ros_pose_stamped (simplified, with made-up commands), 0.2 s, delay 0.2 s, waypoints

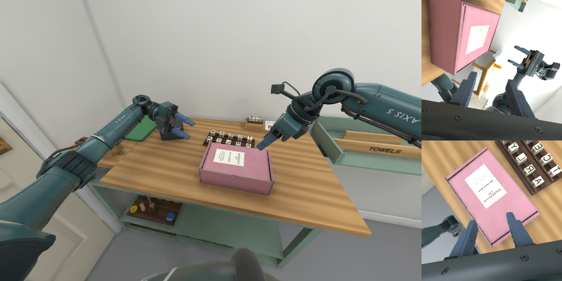R 498 -76 200, 20 42 -88, 90 -43 -1, 50. L 531 186 188, -20 -93 -30, 8 -32 94, 50. Base. Camera 115 18 469, 79 16 -60, 20 -98 0
right_pose: {position: {x: 0.4982, y: -0.0757, z: 0.2004}, orientation: {x: -0.822, y: -0.516, z: -0.202, w: 0.132}}
right_gripper: {position: 0.0498}
left_pose: {position: {x: 0.5311, y: 0.1857, z: 0.1880}, orientation: {x: 0.805, y: -0.029, z: -0.106, w: 0.583}}
left_gripper: {position: 0.0502}
base: {forward: 0.0000, left: 0.0000, turn_left: 0.000}

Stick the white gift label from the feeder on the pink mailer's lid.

finished: true
